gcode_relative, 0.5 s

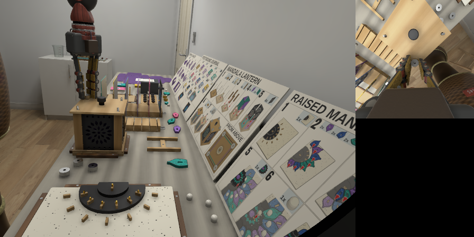R 437 154 161, 0 0 -100, -40 -91 0, 22. Base. Camera 868 -489 359, -18 92 -34, 97 22 9

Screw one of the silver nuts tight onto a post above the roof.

G91 G1 X0.1 Y0.3 Z-0.3 A0.0 B0.3 C-63.6 S14.2
